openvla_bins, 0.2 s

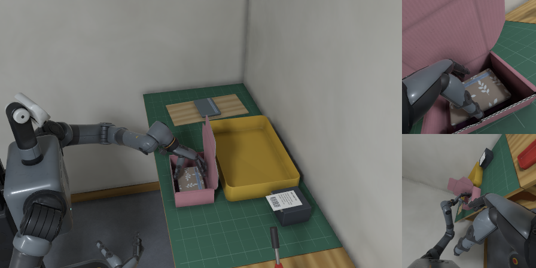R -250 324 1207, -40 -66 63, 86 -3 52, 96, tips 17 -13 122, 29 106 123, 6 107 125, -18 107 121. L -46 164 1610, 6 91 42, -99 12 -12, 96, tips 17 11 123, 29 -103 125, 6 -105 125, -18 -105 121. Base. Camera 1912, 0 -80 -59

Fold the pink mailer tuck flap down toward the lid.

128 128 128 128 128 128 255 128 128 128 128 128 128 128 128 128 128 128 128 123 111 114 128 129 126 250 128 125 129 128 129 128 128 130 128 128 130 128 128 128 128
